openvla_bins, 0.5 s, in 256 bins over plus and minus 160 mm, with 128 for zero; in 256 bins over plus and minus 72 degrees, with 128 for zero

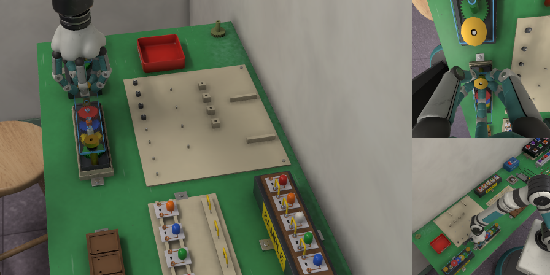R -253 -109 1365, -1 75 66, 70 48 -53, 26, tips 0 -20 147, 20 0 146, 13 16 147, -11 19 147, -21 -6 147. Base. Camera 904, 1 -75 -66

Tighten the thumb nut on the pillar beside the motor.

129 115 108 128 115 116 63 128 122 128 133 123 129 132 133 128 124 133 128 122 126 128 128 128 128
